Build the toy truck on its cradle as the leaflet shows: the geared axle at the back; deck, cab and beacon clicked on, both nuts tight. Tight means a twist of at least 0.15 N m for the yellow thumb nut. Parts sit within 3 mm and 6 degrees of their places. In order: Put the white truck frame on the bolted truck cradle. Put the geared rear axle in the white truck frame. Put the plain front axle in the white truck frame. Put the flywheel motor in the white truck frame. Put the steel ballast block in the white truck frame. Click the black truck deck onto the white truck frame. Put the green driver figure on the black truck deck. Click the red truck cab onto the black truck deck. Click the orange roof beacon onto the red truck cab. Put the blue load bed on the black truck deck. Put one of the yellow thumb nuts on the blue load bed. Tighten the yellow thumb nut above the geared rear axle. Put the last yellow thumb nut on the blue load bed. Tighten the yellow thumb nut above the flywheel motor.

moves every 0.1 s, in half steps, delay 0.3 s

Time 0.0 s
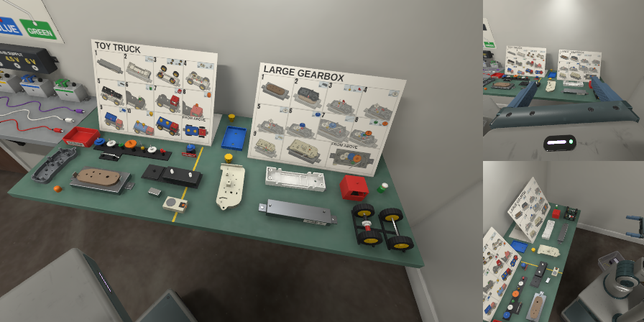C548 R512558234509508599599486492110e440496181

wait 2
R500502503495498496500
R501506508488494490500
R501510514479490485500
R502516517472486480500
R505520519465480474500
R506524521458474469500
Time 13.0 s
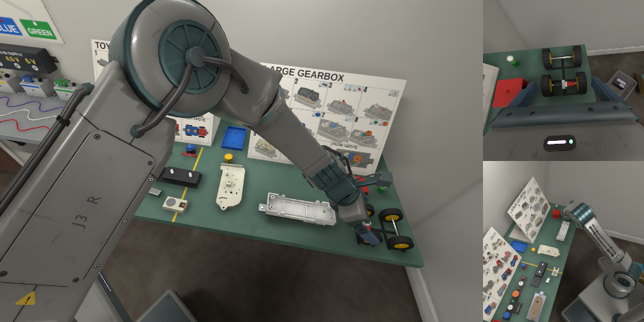C548 R589628315571569489485500401110e485529305

R506514499
hold
hold
hold
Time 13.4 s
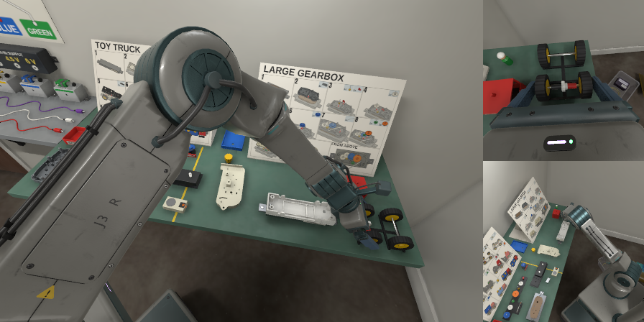C548 R591633315571569489485500401110e486533306

R500500500500500500460
R500500500500500500460
R500500500500500500460
R500500500500500500490
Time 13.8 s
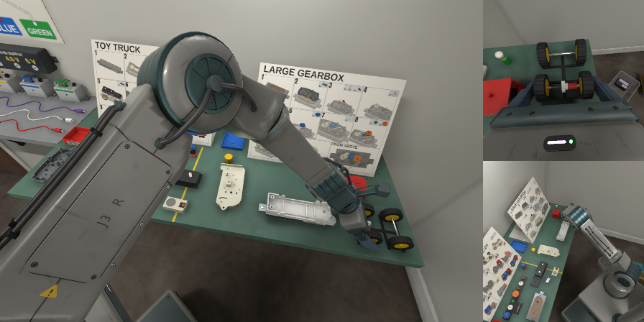C548 R592634315571569490485500401108e487534307

R500500500500500500490
R500500500500500500490
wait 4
R500484500
R494466501
R475446503
R451436509
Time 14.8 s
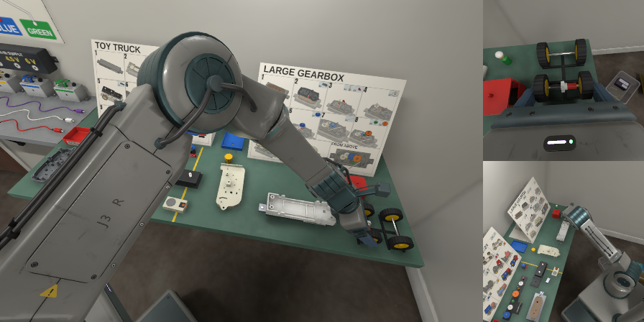C548 R592634315571569489485500401093e487533306

R421440515
R398454518
R386474523
R380490524e401476515
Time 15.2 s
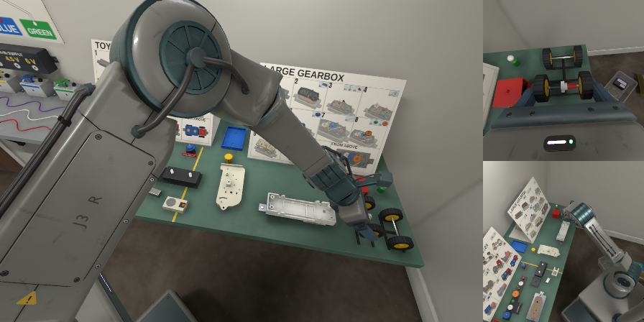C548 R584622317572569490486500401093e478520303

R380502524
R381506522500502500500
R394510519
R409512516
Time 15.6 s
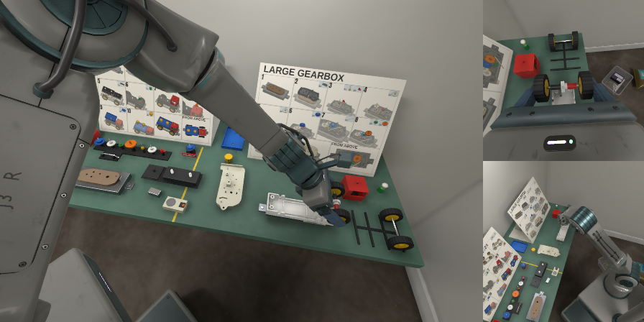C548 R559617322572569490486500401093e457514305

R433512513
R458508507
R482506503
hold
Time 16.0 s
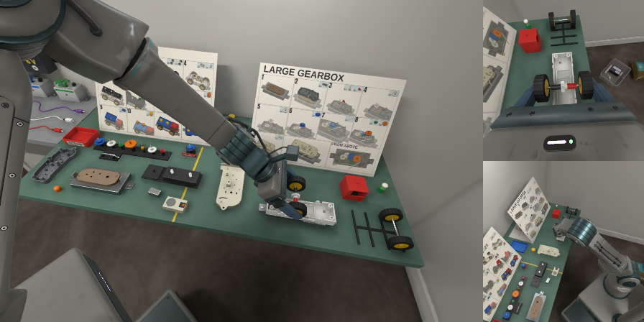C548 R538619326572569490485501401093e443513306

R500500500
hold
R500500500
R502512501
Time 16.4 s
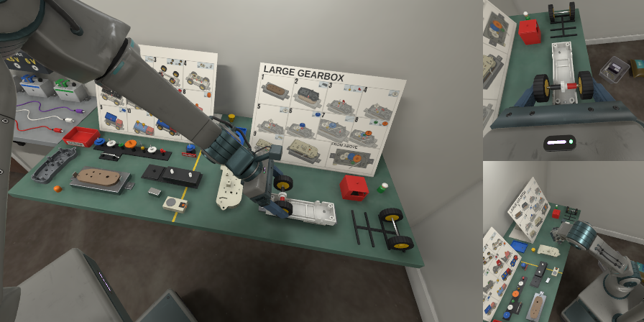C548 R534620326571569489485500401093e441513306

R502522501
R500528500
R500530500
R500526500
R500522500
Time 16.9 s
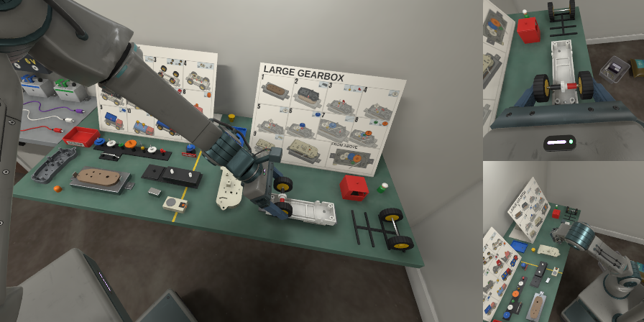C548 R534624326571569489485500401093e441516309

R500516500
R500512500
R500512500
R500512500
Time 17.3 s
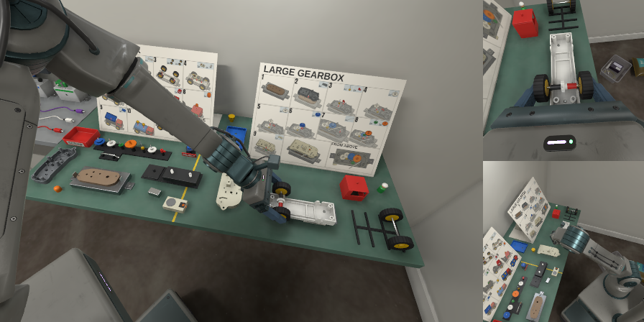C548 R534629326571569489485500401093e440520311

R500510500
R500508500
hold
hold
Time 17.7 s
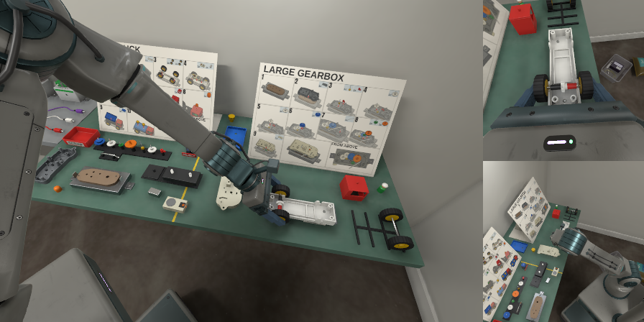C548 R534632327571569489485500401093e439523314

hold
R500500500499500502517
hold
R501500498
hold
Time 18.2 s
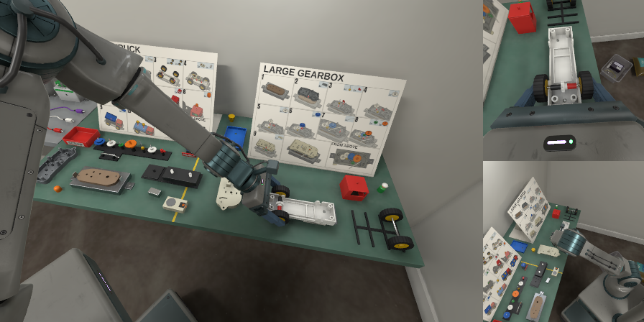C548 R534632326571569489485500401093e439524314

hold
hold
R500484500
R500466500
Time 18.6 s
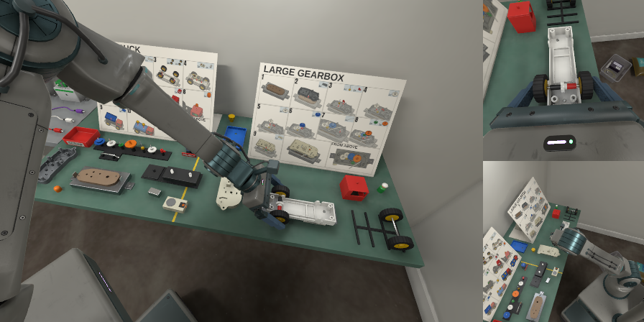C548 R534632326571570489485500401110e440523314

R501446498
R507432498
R535434492
R565446486
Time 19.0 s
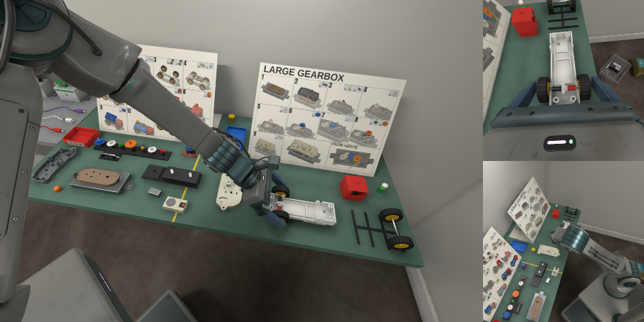C548 R534626326571570489485500401110e442517309

R592466482501500498500
R607478479500500497500
R616488478
R619496478
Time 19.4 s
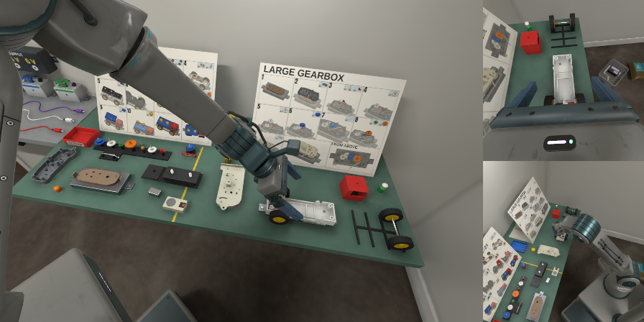C548 R547614324571569489485500401110e451509302

R617502477501500498500
R616506478
R614518477500498497500
R611526477
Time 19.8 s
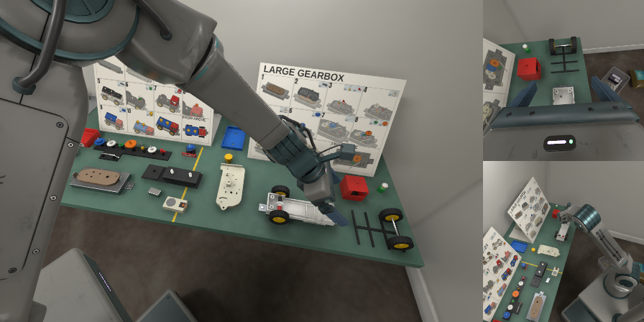C548 R572613319572568488484500401110e470513301

R598532481
R581532486501500498500
R556526491
R534518497
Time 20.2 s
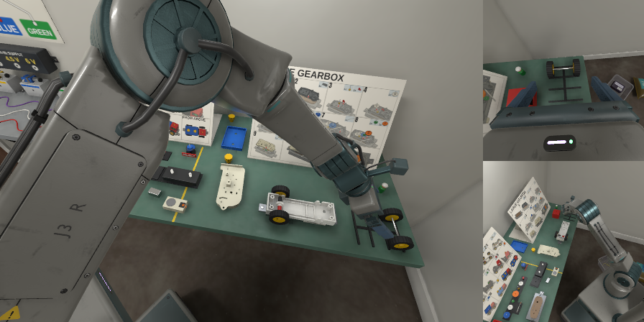C548 R593617315573568488485499401110e484520299

R517508498
hold
R499500502501500498500
hold
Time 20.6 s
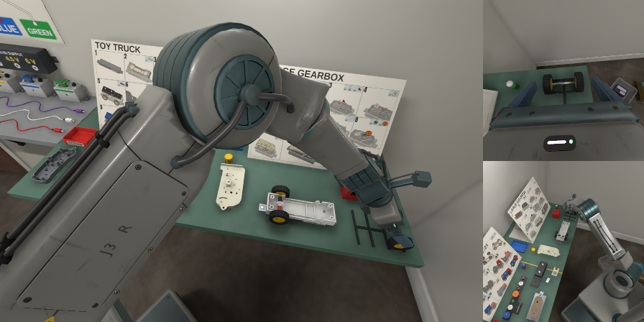C548 R604622313573567489485500401110e495527297

hold
R506514499
R513528500
R518538500
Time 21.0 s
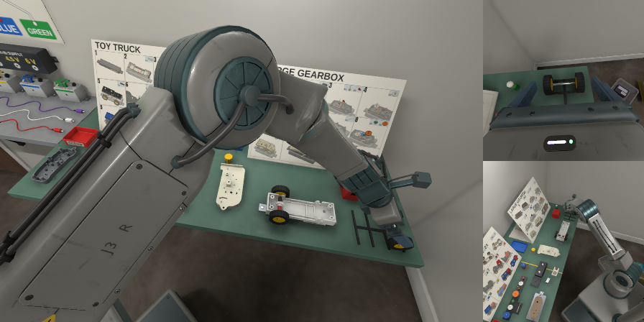C548 R604622313573567489485500401110e495528297

R520540498
R517536495
R513530497
R508520499
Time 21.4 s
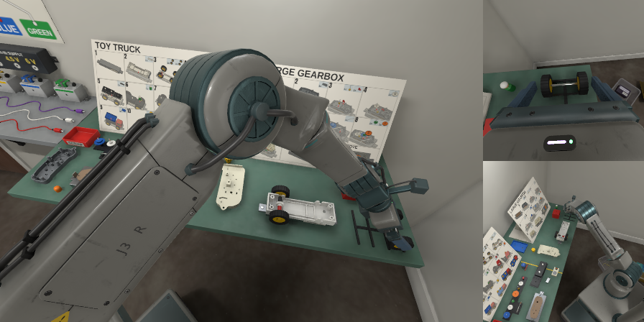C548 R607628313573567489485500401110e498533298

R507512501
R503506500
hold
hold
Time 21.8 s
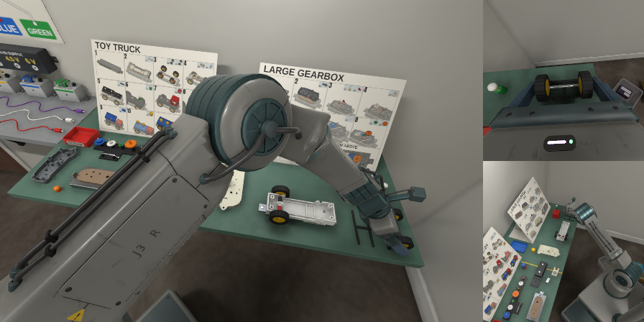C548 R610634312573567489485500401110e501539299

R500500500
R500500500500498500460
R500500500500500500460
R500500500500500500460
R500500500500500500490
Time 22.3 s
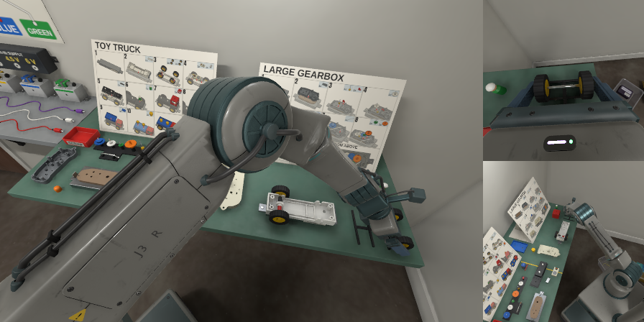C548 R610634312573567489485500401109e501540300

R500500500500500500490
R500500500500500500490
hold
hold
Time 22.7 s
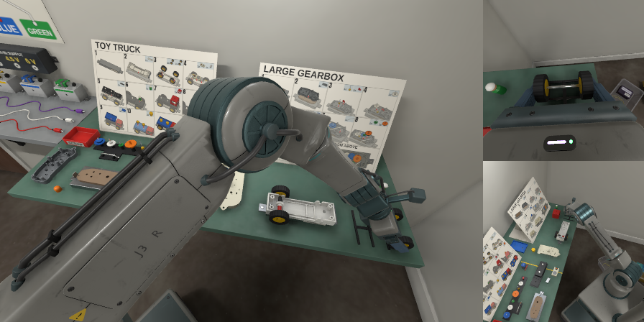C548 R610634312573567489485500401093e501540300

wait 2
R500486500
R496470502
R485452503
R468440505
R440440510
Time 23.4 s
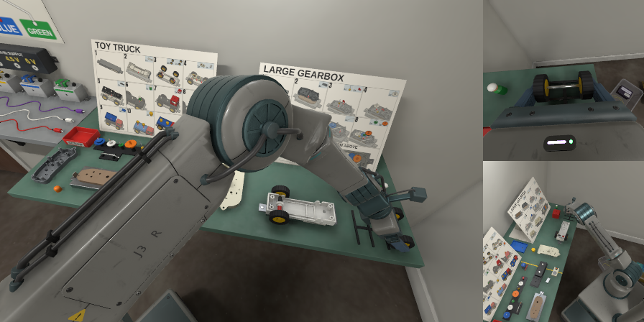C548 R610631313573567489485500401093e500537299

R415448516
R400468522500502500500
R394486522e406470537
R393500521
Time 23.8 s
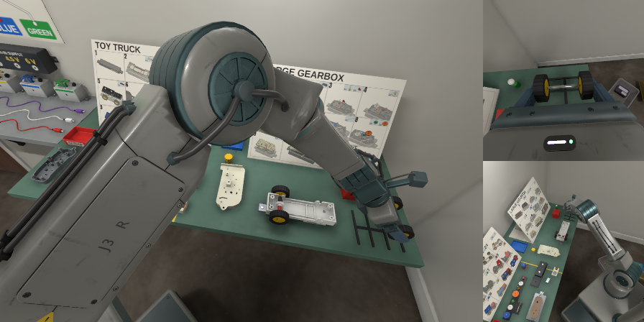C548 R598619315574567490486501401093e489525299

R394504522
R408508518
R423510515
R446510510
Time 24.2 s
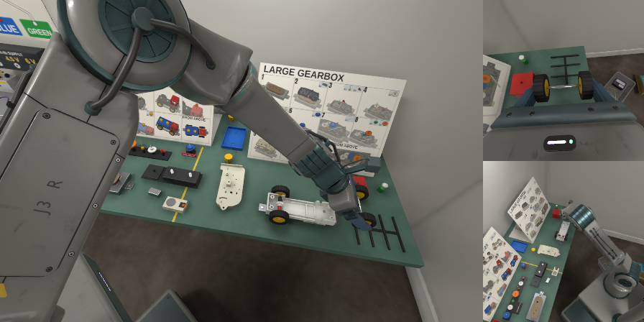C548 R575618320574567489485501401093e469520306

R467508506
R486504501
hold
hold
